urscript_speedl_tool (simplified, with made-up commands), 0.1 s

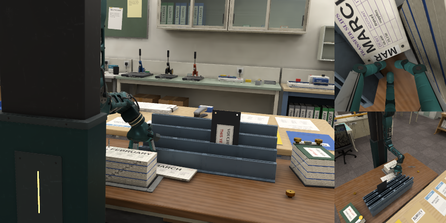R -86 443 1232, 0 100 0, -97 0 -25, 24, tips 0 -20 152, 18 10 153, -17 10 152. Base. Camera 461, 1 19 98, 100 -4 0

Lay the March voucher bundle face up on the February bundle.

speedl(in_tool([0.014, -0.031, 0.003, 0.00, 0.00, 0.00]), a=5)
rq_move(214)
set_thumb([0.000, 0.000, 0.000])
set_index([0.000, 0.000, 0.000])
set_middle([0.000, 0.000, 0.000])
set_base([0.000, 0.000, 0.00])
